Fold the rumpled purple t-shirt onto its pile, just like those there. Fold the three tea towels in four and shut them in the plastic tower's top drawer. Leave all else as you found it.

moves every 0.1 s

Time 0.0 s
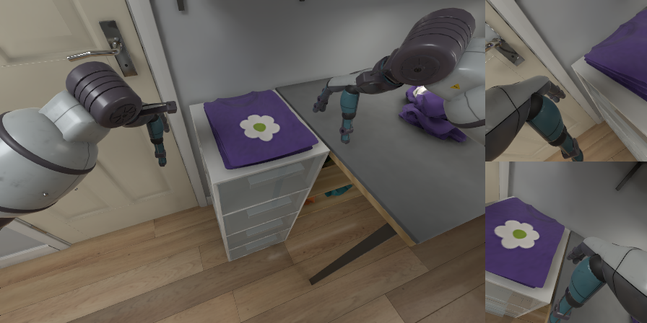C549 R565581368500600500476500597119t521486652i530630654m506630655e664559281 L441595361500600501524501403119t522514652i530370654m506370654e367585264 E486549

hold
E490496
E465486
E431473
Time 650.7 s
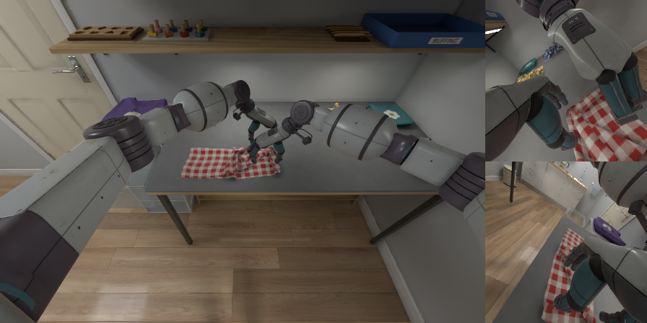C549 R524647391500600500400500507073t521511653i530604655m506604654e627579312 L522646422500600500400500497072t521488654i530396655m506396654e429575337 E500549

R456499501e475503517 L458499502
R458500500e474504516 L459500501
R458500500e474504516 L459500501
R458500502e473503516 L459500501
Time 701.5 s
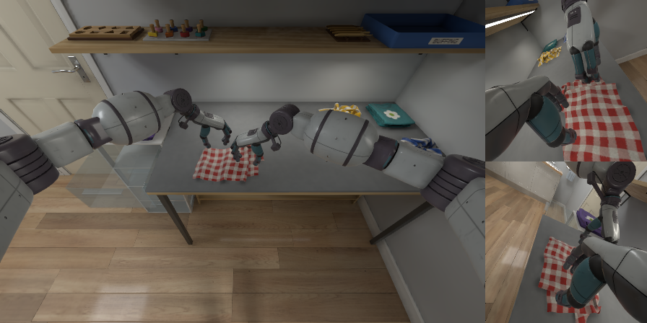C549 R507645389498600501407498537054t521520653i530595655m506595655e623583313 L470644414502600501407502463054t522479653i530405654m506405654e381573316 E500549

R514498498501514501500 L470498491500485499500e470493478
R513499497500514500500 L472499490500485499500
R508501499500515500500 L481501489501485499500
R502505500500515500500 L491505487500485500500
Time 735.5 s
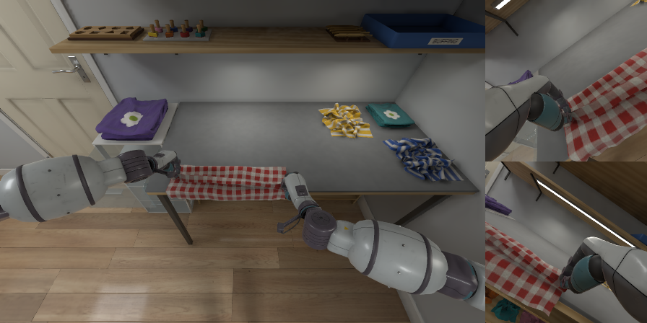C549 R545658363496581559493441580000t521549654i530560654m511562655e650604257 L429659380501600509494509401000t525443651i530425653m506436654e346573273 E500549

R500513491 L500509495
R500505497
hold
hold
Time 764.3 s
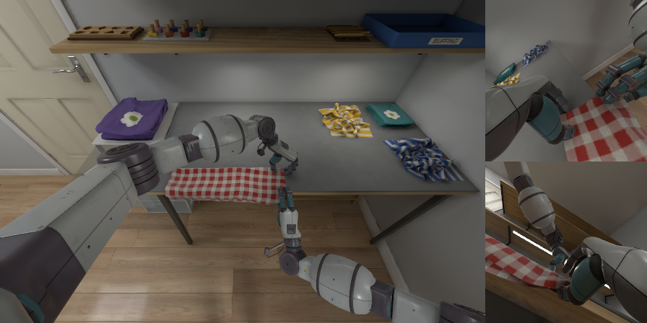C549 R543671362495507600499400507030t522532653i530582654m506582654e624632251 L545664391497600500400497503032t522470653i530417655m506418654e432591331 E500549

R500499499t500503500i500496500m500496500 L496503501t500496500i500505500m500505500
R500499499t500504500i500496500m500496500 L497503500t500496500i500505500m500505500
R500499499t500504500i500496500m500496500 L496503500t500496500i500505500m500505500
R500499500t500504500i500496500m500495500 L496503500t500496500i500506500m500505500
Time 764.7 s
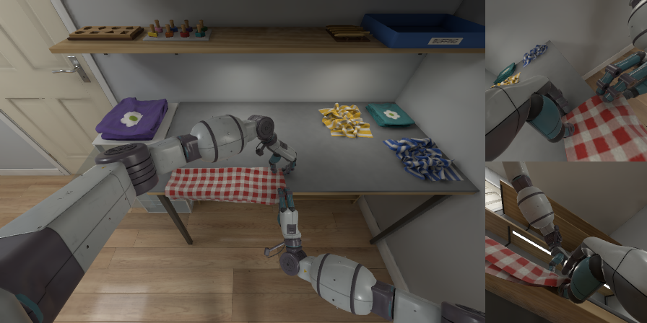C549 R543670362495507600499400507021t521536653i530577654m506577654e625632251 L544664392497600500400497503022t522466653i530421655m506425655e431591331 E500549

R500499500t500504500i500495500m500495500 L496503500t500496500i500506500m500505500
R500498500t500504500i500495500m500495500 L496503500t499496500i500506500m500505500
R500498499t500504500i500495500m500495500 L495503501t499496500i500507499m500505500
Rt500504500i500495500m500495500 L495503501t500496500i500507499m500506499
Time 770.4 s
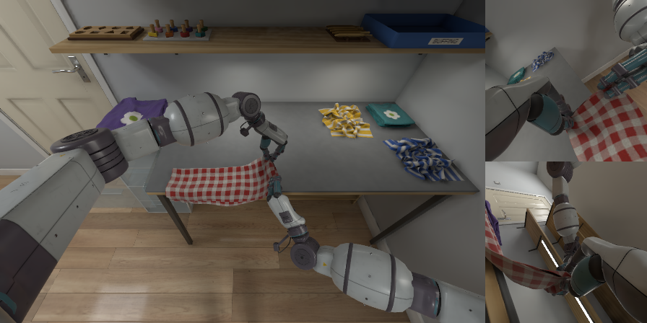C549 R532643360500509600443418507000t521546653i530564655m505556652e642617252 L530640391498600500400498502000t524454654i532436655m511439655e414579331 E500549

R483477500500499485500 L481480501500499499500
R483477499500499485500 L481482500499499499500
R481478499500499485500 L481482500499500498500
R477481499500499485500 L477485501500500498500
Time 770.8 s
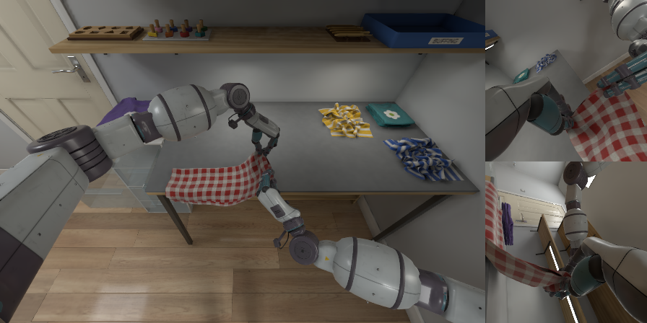C549 R524633360502508600426433507000t521546653i530564655m505556652e643615254 L522631391500600500400500501000t524455654i532436655m511439655e405577329 E500549

R472485500500499486500 L473489501500500498500e477494492
R469488499499500487500 L471491501499499498500
R469488499499500487500e486509515 L471490501499499498500
R469488499500499486500e486507519 L471491500499500498500
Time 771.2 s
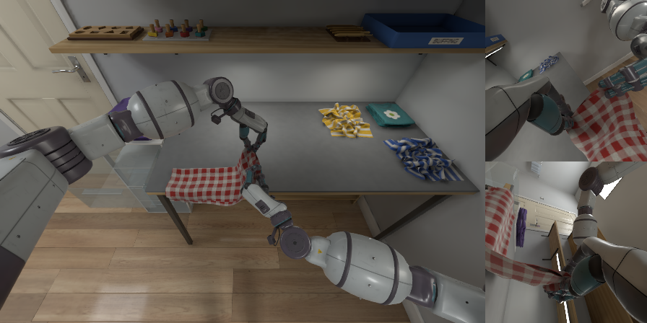C549 R512627359504508600414449507000t521546653i530564655m505556652e638618258 L510627391503600500400503500000t524455654i532436655m511439655e396575325 E500549

R470488500500499486500e485506521 L471491501500500498500
R469488500499500487500e483506523 L471491501500500498500
R469488500499500487500e482503527 L471491501500499498500
R469488499500499487500e481501530 L471491500499499498500
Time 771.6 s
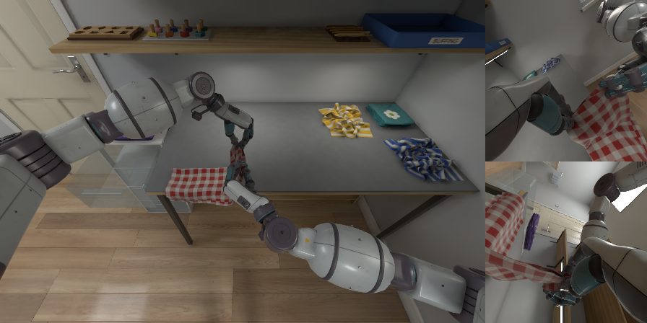C549 R499622360505507600406467507000t521546653i530564655m505556652e630621268 L498623391506600500400506499000t524455654i532436655m511439655e386573320 E500549

R469489499500499486500e480500533 L471491501499500498500
R470489500499500486500e477498535 L471490501500500497500
R470490500499500487500e475498535 L471492501
R470497499499500488500e473500531 L471499501500500497500
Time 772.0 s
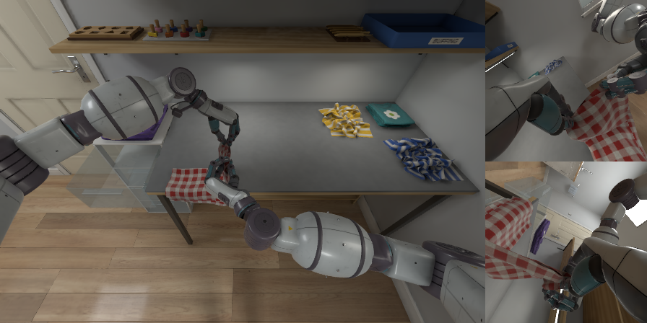C549 R486618360506505600401486507000t521546653i530564655m505556652e621621282 L486618391510600500400510499000t524455654i532436655m511439655e378572314 E500549

R470507499499500488500e472503526 L473508500499500497500
R471511500500500489500e471504522 L473512501500499497500
R471512500500500489500 L473511502500499497500
R471512499499500489500 L473512501500500497500
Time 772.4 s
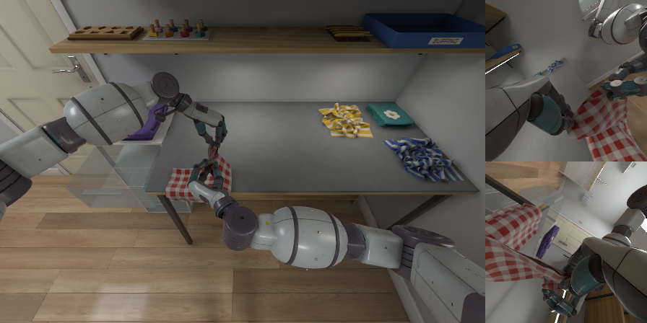C549 R474621360507504600400503507000t521546653i530564655m505556652e608622292 L474622391514599500401514498000t524455654i532436655m511439655e372575307 E500549

R470511499499500489500 L473512501500500496500
R470512499499500489500 L473512501500500496500
R471513500499500489500e467501519 L473512501500500497500
R471512500499500489500e467499519 L473511501500500497500e490502488
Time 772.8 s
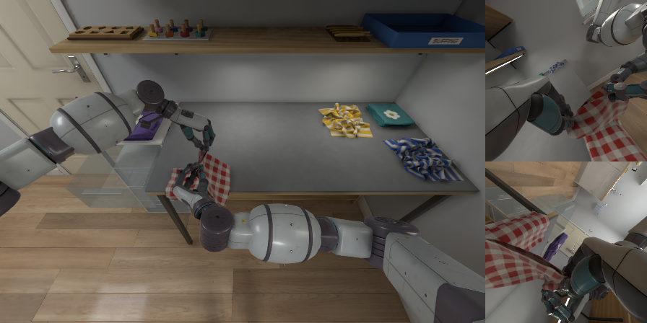C549 R461626360508503600402520507000t521546653i530564655m505556652e595624299 L463627392519598500402519498000t524455654i532436655m511439655e367578301 E500549

R471511499500500489500e466500516 L473511501500500497500e490502488
R471512499500500489500e465500513 L473512501500500497500e491503488
R471513499499500489500 L474513501500500497500
R475516499499500490500 L478515501500500497500
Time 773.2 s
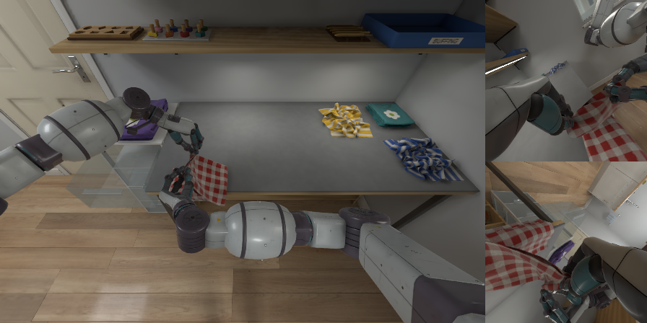C549 R449631360508501600407536507000t521546653i530564655m505556652e580624305 L452631392524597500403524498000t524455654i532436655m511439655e363579296 E500549

R480521499499500491500 L482520501500500497500
R483524499499500492500 L485523501500500497500
R483524499499500493500 L485523501500499497500
R482524499499500493500e478502502 L485522501
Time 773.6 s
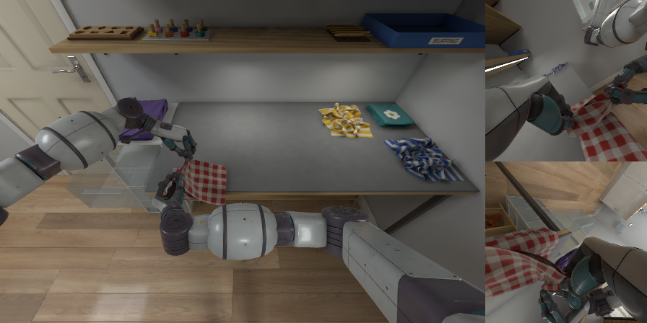C549 R440641360508501600412547507000t521546653i530564655m505556652e570625306 L445640392529596500404529498000t524455654i532436655m511439655e363583293 E500549

R482524499500500492500e477501502 L484522501500500498500
R482523499500500492500e477501501 L485522502500500497500
R483525499499500492500 L485523501500500497500
R483525499499500492500 L485522501501500497500
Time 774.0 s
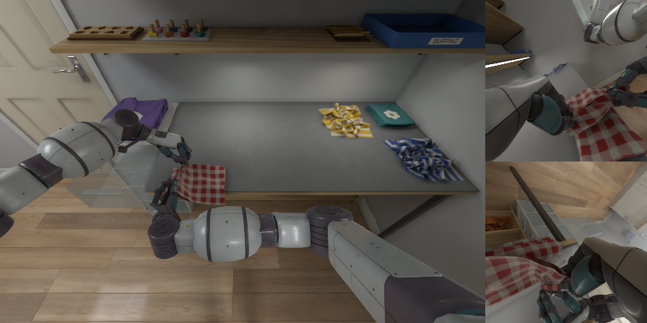C549 R433651360508499600419558507000t521546653i530564655m505556652e560626307 L438649392532595500405532497000t524455654i532436655m511439655e364587291 E500549

R483522498499500493500 L486521501501500498500e503507499
R489514498499500496500 L492514501
hold
hold
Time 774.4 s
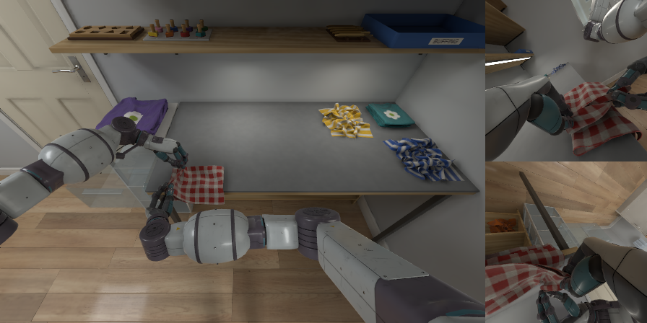C549 R429657360509499600423563507000t521546653i530564655m505556652e554626306 L434655392534594500406534498000t524455654i532436655m511439655e365589291 E500549

hold
hold
hold
hold
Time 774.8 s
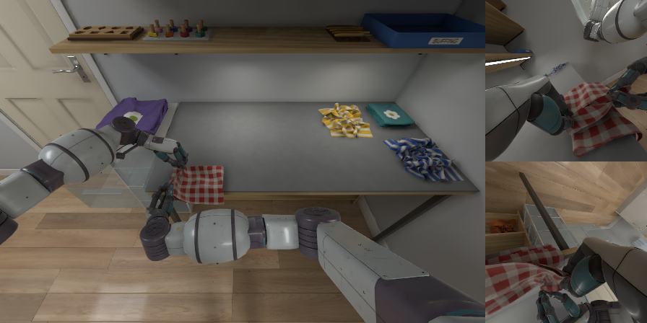C549 R429657360508500600423563507000t521546653i530564655m505556652e553626306 L434655392534594500406534498000t524455654i532436655m511439655e364589291 E500549

hold
hold
hold
hold
hold
hold
hold
hold
Rt505539482
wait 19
R497504497500500499500 L500503501500500506500
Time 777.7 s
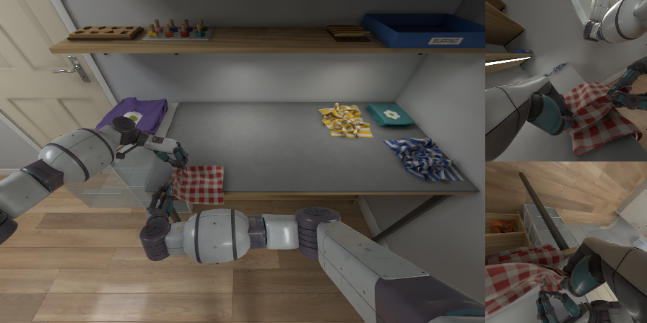C549 R429657360508500600423563507000t521547653i530565656m505556652e553626306 L434655392534594500406534498000t524455654i532436655m511439655e364589291 E500549

R495508496 L500506501500500513500
R493509496500500499500 L500507502500500516500
R493509496500500498500 L500507502500500516500
R493509495500500498500 L500508502500500516500
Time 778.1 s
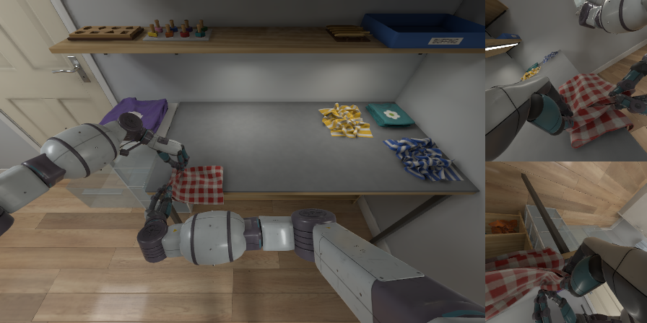C549 R426660359509499600425566507000t521547653i530565656m505556652e550627305 L433658392514599499401514497000t524455654i532436655m511439655e364585293 E500549

R494509495500500498500 L501507502500501515500
R496506495 L501504502501500510500e502491508
L502501502501500504500e500494504
hold
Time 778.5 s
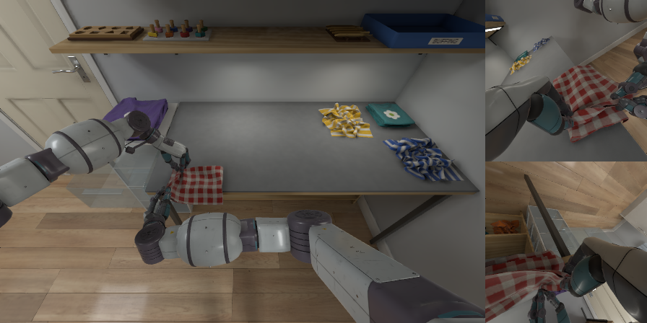C549 R425662359509498600426567508000t521547653i530565656m505556652e548627304 L432661392500600499400500497000t524455654i532436655m511439655e364582296 E500549

hold
hold
Rt505538482i498471486m502493496 L500500503t502461482i496526487
Rt503525490i499483493m501501499 Lt501473489i497514493m496506495
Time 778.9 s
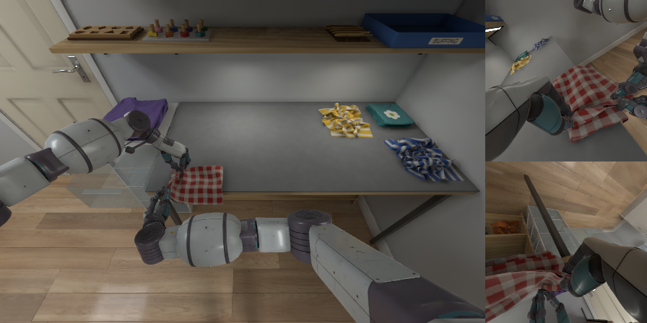C549 R425662359509498600426567507000t521547653i530565656m506557652e548627304 L432661392500600499400500498000t524455654i532436655m511439655e364582296 E500549

R499501495t501502497i500505499m500515501 L500501503t498496497i498493500m496490499
Rt500488500i499509498m500518501 L499501503t498511499i498490498m497479501
R499501494t499484500i499515498m500518501 L499501502t497515500i500483499m498480500
Rt499485502i500516500m500514502 L498501500t497516501i500484499
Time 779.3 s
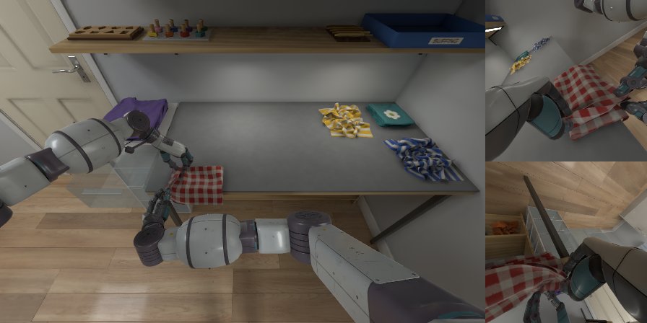C549 R424662357508499600426567507016t522539652i530574654m506575653e548628304 L431661392500600500400500498018t522462653i529425654m506420655e364582296 E500549

Rt500494501i500509501m500507502 Lt499506501i500492501m500497500
R501500500i500502501m500503501 L498500500t500501500
R500500499t500501500i500499500 L498501500t500498500m500501500
L497501500i500501500
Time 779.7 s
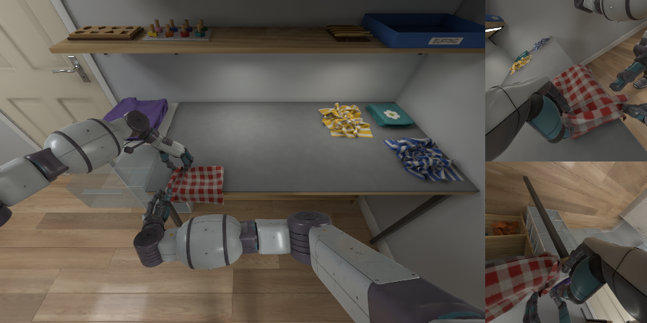C549 R424662357508499600426567507029t521533653i530583655m506582655e548628304 L430661392500600500400500498030t521467653i529417655m506417655e364582296 E500549

R500500499 Lt500499500
hold
hold
hold
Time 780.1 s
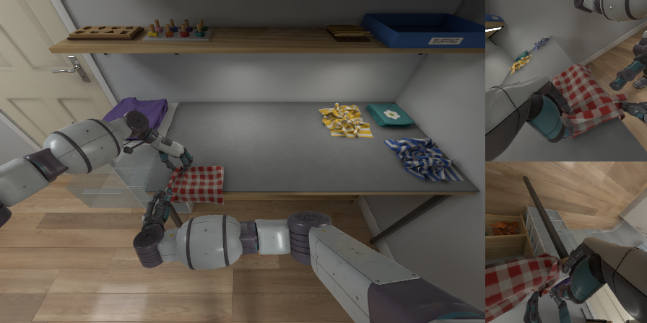C549 R424662357508499600426567507029t521533653i530582655m506582655e548628303 L430661392500600500400500498029t521467653i529418655m506417654e364582295 E500549

R500500499
R499501495 L495500500500500502500
R498501489 L490500500500500503500
R497501486e498502498 L487500500500500504500
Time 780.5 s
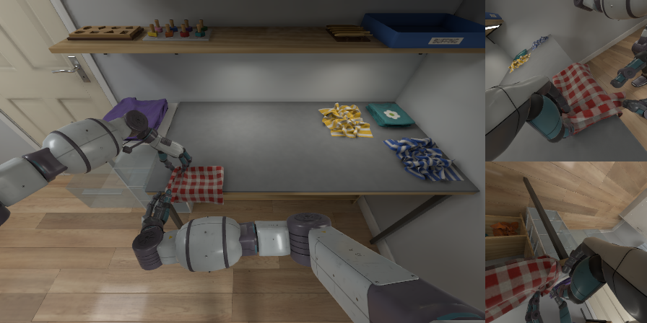C549 R424662354509499600426567507029t521533653i530582655m506582655e548629302 L428661392498600500400498498029t521467653i529418655m506417654e364581295 E500549

R497501486 L487500500500500504500
R499501489500500500500 L488499500500500503500
R500501490 L489499500500500502500
R500500490 L489499500500500502500
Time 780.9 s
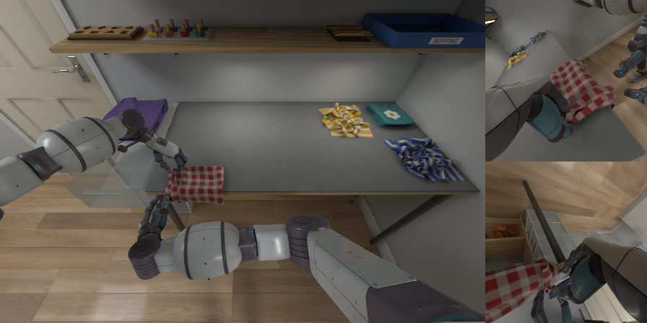C549 R424663349508499600426567507029t521533653i530582655m506582655e547630301 L422661392493600500400493498029t521467653i529418655m506417654e362580295 E500549

R499500489 L489499500500500502500
R499500489 L488499500500500502500
R500501489 L489499500500500502500
R502500492 L491496500
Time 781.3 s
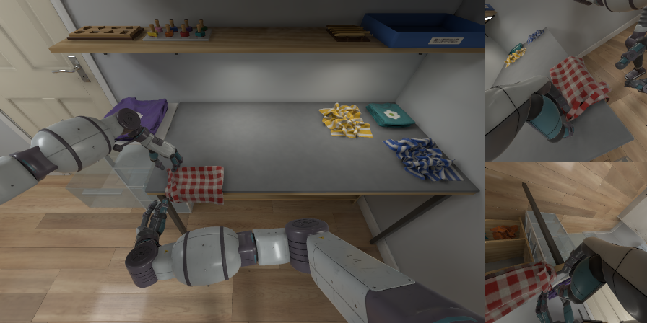C549 R423663345508499600426567507029t521533653i530582655m506582655e547631299 L417660392491600500400491498029t521467653i529418655m506417654e361579294 E500549

R503499496 L494492500500499499500
R503498498 L496489500
R503499497 L496490499500498499500e495492497
R504499497 L496489499500498499500
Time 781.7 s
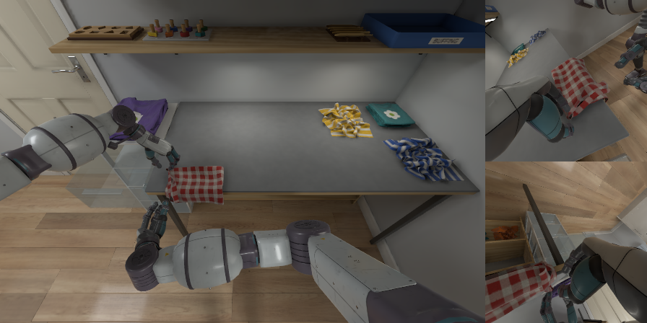C549 R425663343508499600426567507029t521533653i530582655m506582655e548632299 L415657392492600500400492496029t521467653i529418655m506417654e359577292 E500549

R504499497 L495489499500499498500
R504500496 L495491499499499498500
R503499497 L495490499500498499500
R503499498 L496489499500498499500
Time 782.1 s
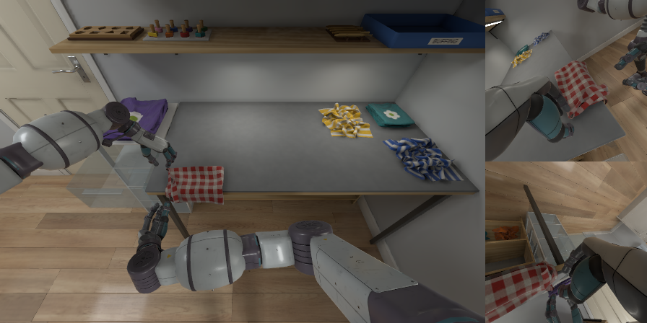C549 R426662342508499600426567507029t521533653i530582655m506582655e550632299 L413652392494600499400494494029t521467653i529418655m506417654e357575291 E500549

R503499497 L496490499
L498494500500500499500
L499498500
hold
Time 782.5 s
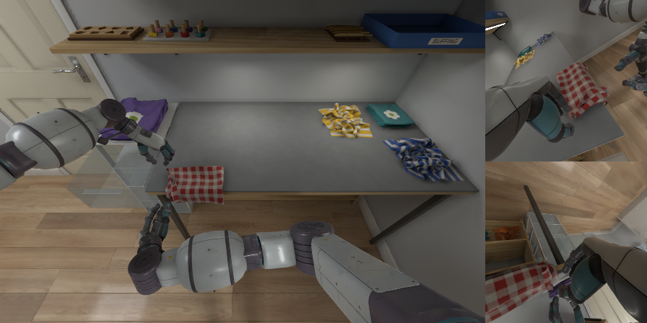C549 R427662341508499600426567507029t521533653i530582655m506582655e550632299 L412650391495600500400495493029t521467653i529418655m506417654e356574290 E500549

R500500500
hold
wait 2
R501500499
hold
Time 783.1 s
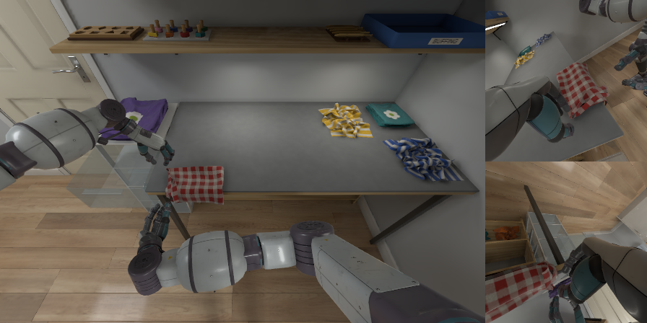C549 R427662341508499600426567507029t521533653i530582655m506582655e550632298 L412650391495600499400495493029t521467653i529418655m506417654e356574290 E500549

R500500500 L500499500
hold
hold
R504500499500500506500t500497500i500503500m500503500 L501498497500493499500t500504500i500496500m500496500
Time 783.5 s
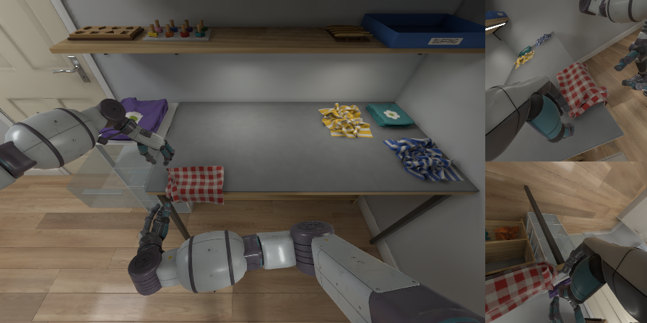C549 R427662341508499600425566507029t521533653i530583655m506582655e550632298 L412649391495600499400495492029t521467653i529418655m506417654e356574290 E500549

R508499498499500511500t500493500i500507500m500507500 L502496495500487499500t500507500i500493500m500493500
R511499497499500513500t500490500i500510500m500510500e520504496 L502495494500484499500t500510500i500490500m500490500
R510499497500500514500t500489500i500511500m500511500e519504496 L503495494501484499500t500511500i500489500m500490500
R510500499500500514500t500489500i500510500m500511500 L503496495501484499500t500511500i500489500m500489500
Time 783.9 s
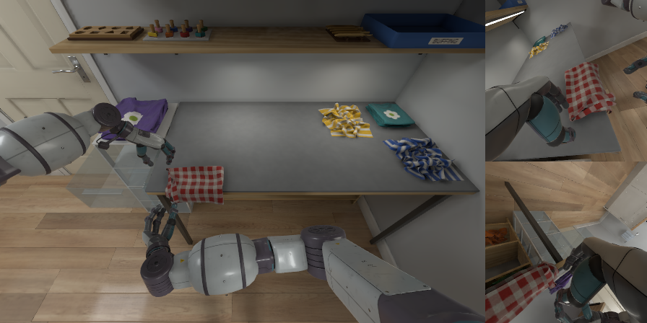C549 R432662340509502600414550507052t521522653i530595655m506594655e558634296 L413647389496600499405496469053t521478653i530405655m505405655e351572283 E500549

R509500499500500513500t500489500i500510500m500511500 L503495495501484499500t500511500i500489500m500489500
R510500499500500513500t500489500i500511500m500511500 L502495495501485499500t500511500i500489500m500489500e489490485
R510500497500500513500t500489500i500511500m500511500 L502495494501485499500t501511500i500490500m500490500
R510499498500500513500t501489500i500510500m500510500 L503495494501484498500
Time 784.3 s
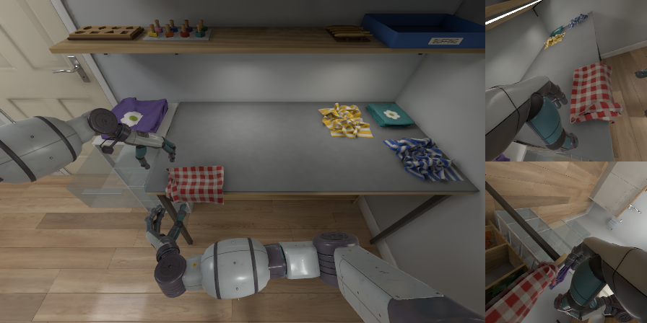C549 R436662339508505600406532506080t521508653i530608655m506609655e566636292 L415645387498600499415498448080t521492653i530392655m505392655e347569277 E500549

R510499498500501513500 L503496494501484498500
R510501498500501513500e517504491 L502496495501485499500
R510500498500500514500t500499500 L503495494501485499500
R512500499500500514500 L504497491501485499500
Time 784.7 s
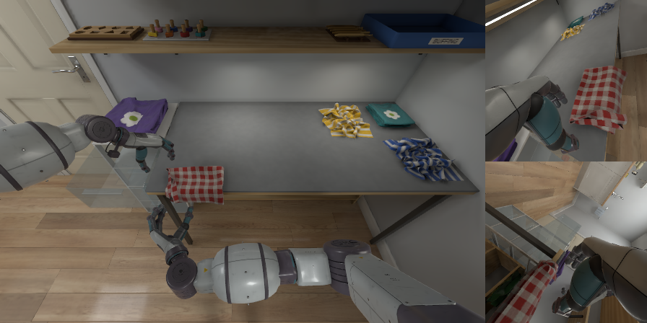C549 R440662338508508599401513507090t522503653i530613655m506613655e573638288 L416643384500600500429500430084t522494653i530390655m505390655e343566271 E500549

R513500499500500514500 L506499488502486499500
R514501499500500514500 L508499486503487498500
R514501499500499515500e519501491 L507498485504487498500
R514502499500499515500e518500492 L507499485503487499500
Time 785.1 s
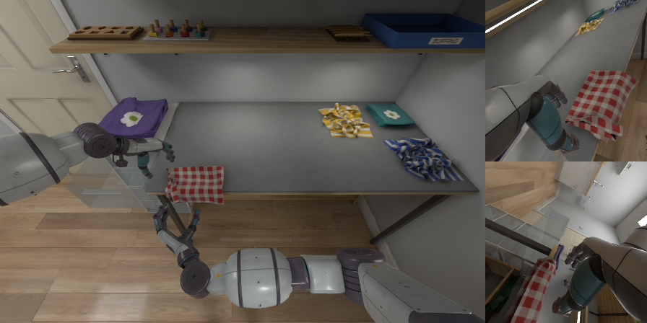C549 R446662338505510599401491506090t522503653i530613655m506613655e581639283 L419643378502600504444505417084t522494653i530390655m505390655e340564265 E500549

R514501500500500514500e516500492 L508499486503487499500
R515501500500500514500 L508500486503486498500
R514501500500500514500 L507500486503486498500
R514501499500500514500 L508499485503487499500
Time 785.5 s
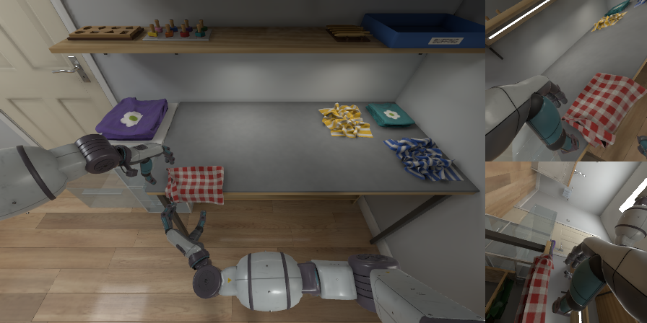C549 R452662338503512599405470506090t522503653i530613655m506613655e588639279 L422642372503600509462510408084t522494653i530390655m505390655e338564259 E500549

R514501499499500514500 L508499485503487499500
R514501500499500515500e511499495 L508499486503487498500
R514501500500500515500e509499496 L507500486504487498500
R512502500500500514500e507499496 L505503486509491498500
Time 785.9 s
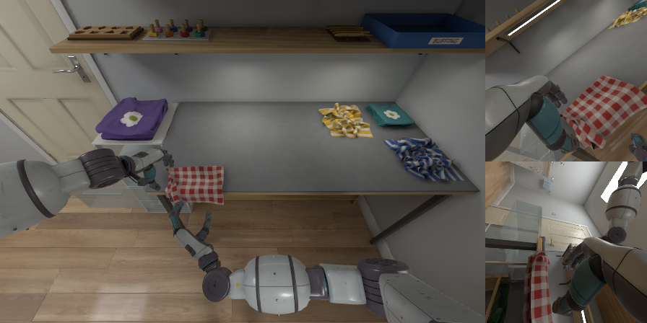C549 R457663338499514599413450507090t522503653i530613655m506613655e593639277 L426642367504599516480516403084t522494653i530390655m505390655e337566255 E500549

R510503500500500513500 L504507485513496498500
R509503501500500513500 L504508483515499498500
R509503501500500513500 L504509482516499497500
R509503501500500513500 L504509484516499497500e498505482
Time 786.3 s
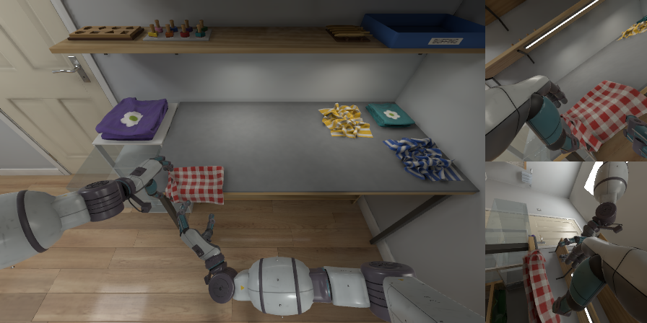C549 R461664338496515599425434507090t522503653i530613655m506613655e595639275 L428645361507593537484538409084t522494653i530390655m505390655e336568246 E500549

R509503501500500513500 L504510484516499497500
R509503501500500513500 L504509484516499497500
R509504501500500513500 L504510483515499497500
R509504500500500513500 L504510484516499498500
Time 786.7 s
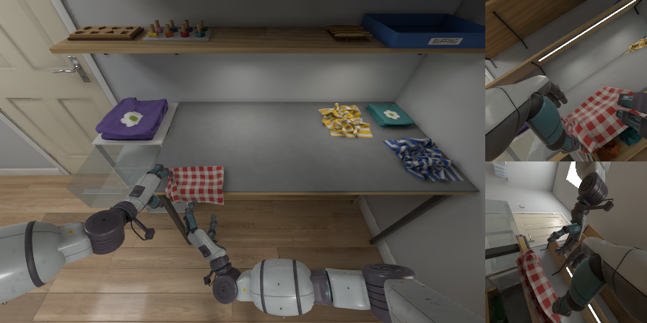C549 R465665339492514599439421506090t522503653i530613655m506613655e595640274 L429648355510581557487558420084t522494653i530390655m505390655e336572239 E500549

R509503500500500514500e498502499 L504510484516499498500
R509503501500500514500e497503499 L504510484516499497500
R509503501500501513500e496503498 L504512486516499497500
R507505501500501512500 L503516489516499498500
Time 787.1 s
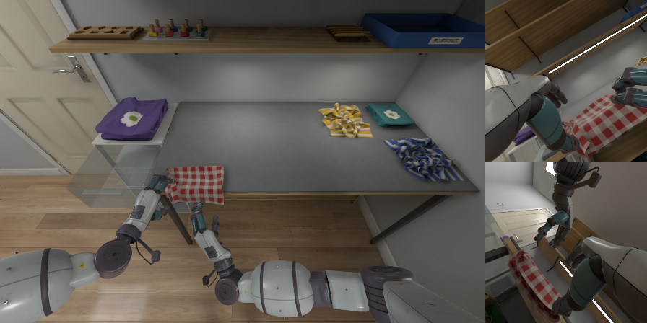C549 R469667338489513599456411507090t522503653i530613655m506613655e595640273 L432651349512565575490576435084t522494653i530390655m505390655e338580234 E500549

R505505502500500512500 L501520491517499498500
R504506503500500512500 L501523493517499497500
R504505503500501512500 L501524494517500497500
R504505503500501512500 L501524494518500498500
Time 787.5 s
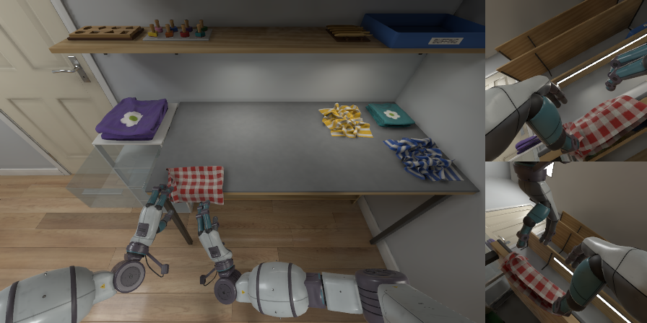C549 R471669340487511599473404507090t522503653i530613655m506613655e591642271 L432659346514544589494590456084t522494653i530390655m505390655e345594231 E500549

R504506502501501512500 L501524493518499498500
R504506502501501512500 L501523494517499498500e523536503
R504506503500501512500 L501523495517500498500e525534505
R504505503500500512500 L502522495517500497500e528535506
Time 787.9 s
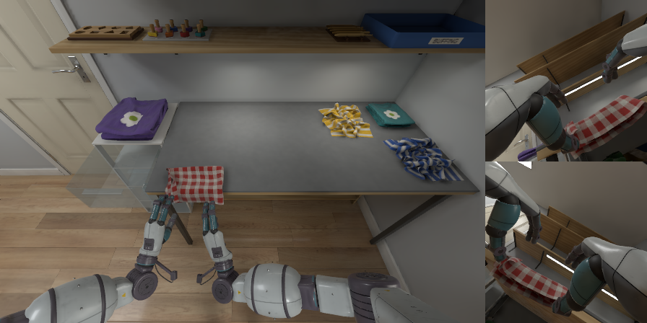C549 R472671341485508599491401507090t522503653i530613655m506613655e587645270 L433667344516519597497598481084t522494653i530390655m505390655e354609232 E500549

R503504502500500511500 L502521495516499497500
R503505501 L501514497510499499500
R501501501500501502500 L500505500
hold
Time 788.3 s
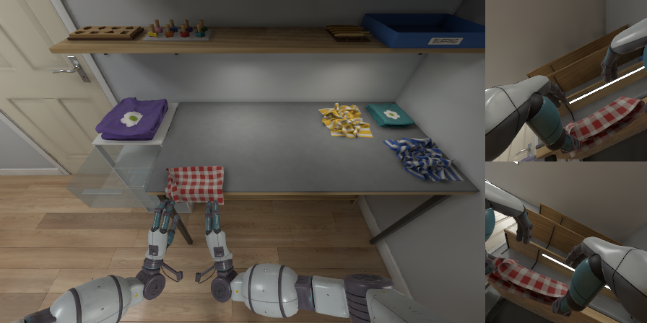C549 R473672341485507599499400507090t522503653i530613655m506613655e584645269 L433671343515507599499600493084t522494653i530390655m505390655e362618233 E500549

hold
hold
hold
R501501500500498500500 L504503502500503500500t500503500i500497500m500497500
R501502501500496500500 L509505503500506500500t500506500i500493500m500493500
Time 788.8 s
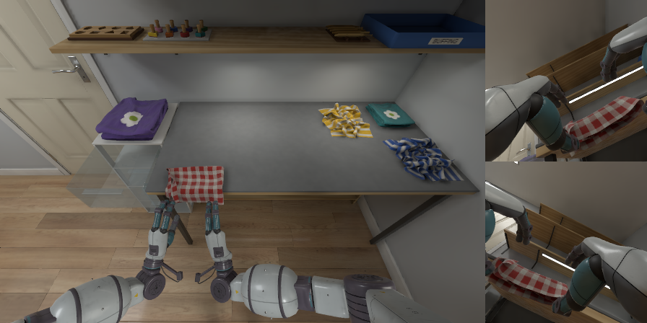C549 R473672341484507598499400507090t522503653i530613655m506613655e584645269 L434672343517507598499600493085t522495653i530389655m505389655e362618234 E500549

R502502502500495500500 L511505504500507500500t500508500i500491500m500491500
R502501503500495500500 L510505505500507500500t500506500
R501502506 L509504507500507500500
R501502509 L508504509500506500500
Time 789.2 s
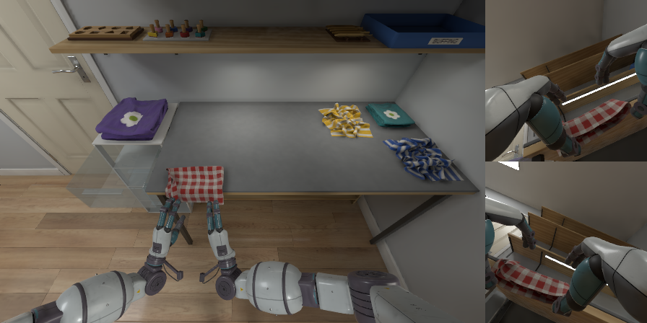C549 R473673343478507597498400507090t522503653i530613655m506613655e586644271 L439674345527507596498600493102t522503653i530381655m505381655e363619237 E500549

R500501510 L508503510500505500500
R501502510 L507504511499504500500
R501501513 L505502513499503500500
R501501517 L502500515
